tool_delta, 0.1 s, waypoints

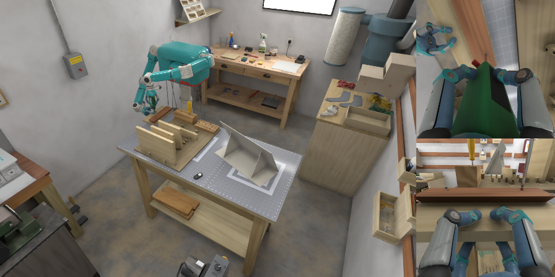R -473 1154 1749, 86 -1 -51, -36 70 -61, 22, tips 0 -17 122, 18 0 122, 0 18 123, -18 0 122. L -442 978 1641, 0 100 0, 100 0 -2, 35, tips 0 24 123, 24 0 122, 0 -25 122, -24 0 122. Base. Camera 2123, 0 63 77, 100 0 0

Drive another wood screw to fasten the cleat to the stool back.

R500501500500500502485t498522487i466509472m494457457r542506457 L500500512501500501486t500466477i457500466m500544465r543500466
